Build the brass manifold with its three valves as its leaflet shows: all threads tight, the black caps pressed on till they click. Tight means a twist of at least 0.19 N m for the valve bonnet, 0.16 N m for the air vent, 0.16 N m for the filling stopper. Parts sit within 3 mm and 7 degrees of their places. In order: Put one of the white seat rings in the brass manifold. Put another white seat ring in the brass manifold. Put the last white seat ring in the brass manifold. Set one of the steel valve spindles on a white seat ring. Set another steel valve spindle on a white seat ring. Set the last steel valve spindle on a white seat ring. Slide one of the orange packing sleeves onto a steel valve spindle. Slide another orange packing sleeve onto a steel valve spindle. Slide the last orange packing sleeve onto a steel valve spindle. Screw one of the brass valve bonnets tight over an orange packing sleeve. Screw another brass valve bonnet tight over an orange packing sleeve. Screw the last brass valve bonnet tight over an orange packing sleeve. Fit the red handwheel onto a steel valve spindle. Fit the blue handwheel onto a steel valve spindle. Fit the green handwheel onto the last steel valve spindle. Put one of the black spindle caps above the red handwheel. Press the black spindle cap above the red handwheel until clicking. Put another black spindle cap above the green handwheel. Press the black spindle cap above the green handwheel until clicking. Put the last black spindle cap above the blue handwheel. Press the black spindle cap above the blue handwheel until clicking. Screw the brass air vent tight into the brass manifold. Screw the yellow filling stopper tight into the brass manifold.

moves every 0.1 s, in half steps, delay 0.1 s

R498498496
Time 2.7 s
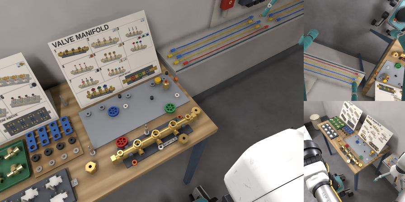C554 R616608404500600500407500462175t500404700i583548700m417548700e675530337

R500498496
R504498498500502500500
R512502501502504500500
R523504504502506502500
R533510504502508504500
R541516506500510504500
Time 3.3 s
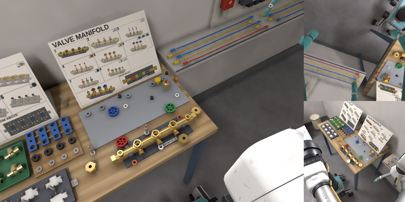C554 R617609404500600500407500464175t500404700i583548700m417548700e676532336

R545524507500512504500
R545532509500514504500
R542542511501514506500e527582487
R536550512499514506500e522598496
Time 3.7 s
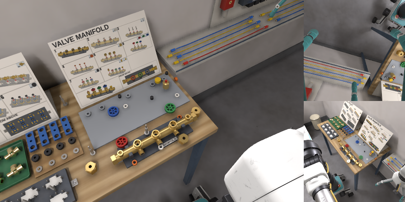C554 R624612406497600501405497469175t500404700i583548700m417548700e680540334

R526558515499512506500e515606504
R512564517497510506500e506606515
R494568521497506506500e494606523
R477568525496504504500e484606534
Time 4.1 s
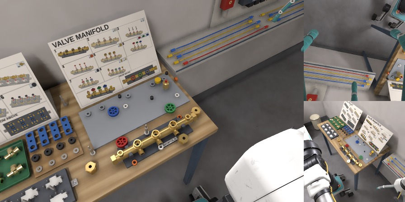C554 R629621408493600500403493476175t500404700i583548700m417548700e683556333

R459566529496500502500e473600543
R443560534496496500500e460588557
R430552536498492498500e451576564
R420542537498490498500e445564567
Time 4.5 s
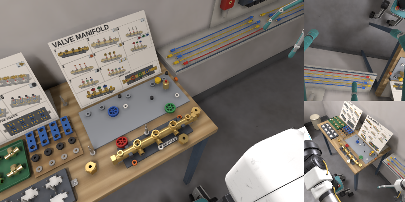C554 R625632413490599498403490478175t500404700i583548700m417548700e679573340

R412530538500488496500e437556569
R410520538501488494500e435540570
R412510538503488492500e435532566
R417500535505488491500e438518561
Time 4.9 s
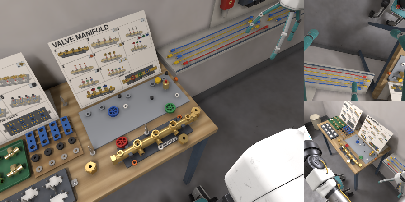C554 R612639419492600496404491472175t500404700i583548700m417548700e669583351

R425494531505488491500e442510555
R434490525505488491500e451500546
R444488522505490491500
R458488517505492493500
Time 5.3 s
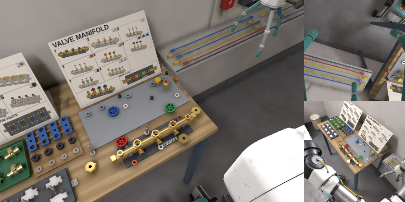C554 R600639425497600497406496465175t500404700i583548700m417548700e659585361

R469490510
R482492504
hold
hold
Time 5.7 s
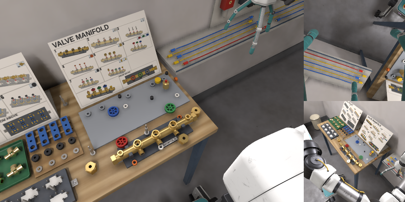C554 R594638428500600499407499462175t500404700i583548700m417548700e654585365

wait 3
R498496496
R497494494
hold
R497494494
hold
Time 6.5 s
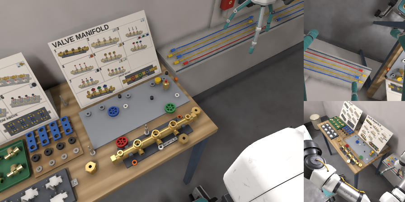C554 R594637428500600500407499462175t500404700i583548700m417548700e654585365

hold
hold
B500504500
B500513500
B500523500
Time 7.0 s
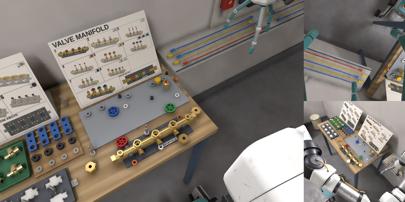C554 R594637427499600499407499462175t500404700i583548700m417548700e654585365

R487494493502500498500 B500533500
B500543500
B500551500
B500557500
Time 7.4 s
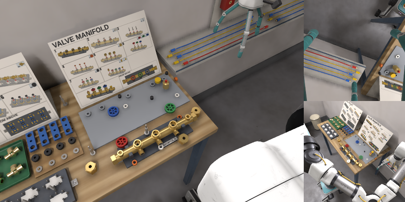C554 R579637422500600500407500462175t500404700i583548700m417548700e641585361

B500561500
B500565500
B500568501
B500570501
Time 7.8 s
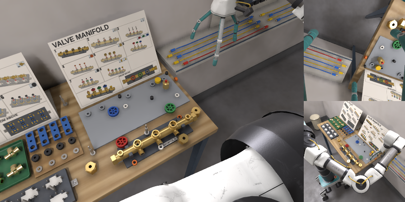C554 R554637411500600500407500462175t500404700i583548700m417548700e617585351

B500570500
B500569500
B500565500
B500561500
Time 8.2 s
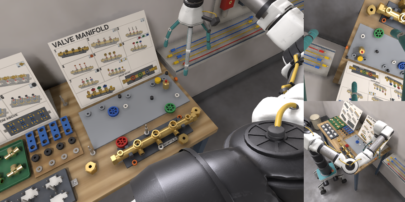C554 R526637400500600500407500462175t500404700i583548700m417548700e590585339

B500555500
B500548500
B500539501
B500530501
